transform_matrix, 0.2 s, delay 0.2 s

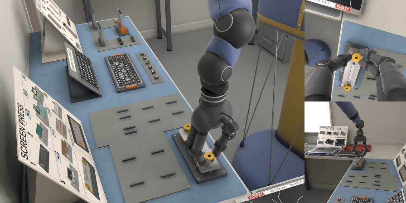R 786 303 71, 0 0 -100, 100 -6 0, 18, tips 0 -20 176, 15 21 177, -15 20 177. Camera 1212 802 703, -38 -73 -57, -86 50 -7
matrix: 0.059 0.998 0.000 0.786 0.998 -0.059 -0.004 0.303 -0.004 0.000 -1.000 0.071; gripper: 0.018; thumb: 0.000 -0.020 0.176; index: 0.015 0.021 0.177; middle: -0.015 0.020 0.177

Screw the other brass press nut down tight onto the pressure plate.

matrix: 0.058 0.998 0.000 0.786 0.998 -0.058 -0.003 0.303 -0.003 0.000 -1.000 0.060; gripper: 0.003; thumb: 0.000 -0.006 0.170; index: 0.015 0.008 0.172; middle: -0.015 0.009 0.173
